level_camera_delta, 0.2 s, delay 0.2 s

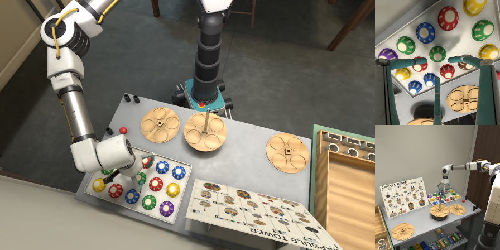R -193 826 169, 1 100 1, -23 -1 97, 62, tips 0 -37 189, 33 19 190, -32 18 189. Base. Camera 879, -1 91 41, 100 1 0

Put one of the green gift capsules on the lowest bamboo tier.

R486522485499500501491t500506485i495497485m504498486
